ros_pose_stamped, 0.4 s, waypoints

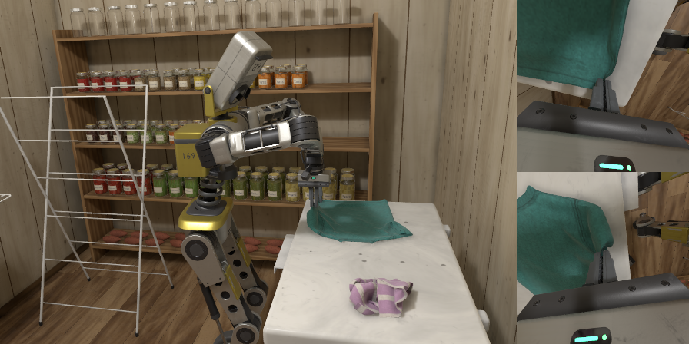R 358 -9 933, 0 0 -100, -100 9 0, 4. L 377 216 864, 9 -1 -100, -99 9 -9, 2. Base. Camera 388 -1528 1535, -14 94 -30, 99 13 -4
right_pose: {position: {x: 0.3585, y: -0.0094, z: 0.9329}, orientation: {x: 0.674, y: -0.738, z: -0.001, w: 0.002}}
right_gripper: {position: 0.0036}
left_pose: {position: {x: 0.3767, y: 0.2161, z: 0.8642}, orientation: {x: -0.675, y: 0.737, z: -0.034, w: 0.030}}
left_gripper: {position: 0.0022}
base: {forward: 0.0000, left: 0.0000, turn_left: 0.000}

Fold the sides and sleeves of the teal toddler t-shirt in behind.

right_pose: {position: {x: 0.3679, y: -0.0098, z: 0.9369}, orientation: {x: 0.674, y: -0.738, z: -0.001, w: 0.003}}
right_gripper: {position: 0.0050}
left_pose: {position: {x: 0.3810, y: 0.2169, z: 0.8752}, orientation: {x: -0.674, y: 0.737, z: -0.033, w: 0.030}}
left_gripper: {position: 0.0030}
base: {forward: 0.0001, left: 0.0002, turn_left: 0.000}
